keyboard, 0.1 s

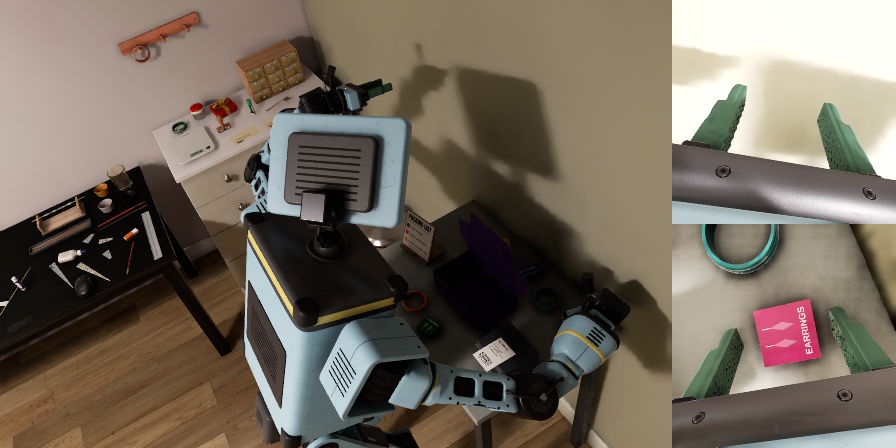R 360 1353 859, -14 87 47, 96 2 26, 76. L -55 844 1361, 93 7 37, 37 -28 -89, 63. Base. Camera 1392, -16 70 70, 98 22 0

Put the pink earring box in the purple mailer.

R> f6 x7
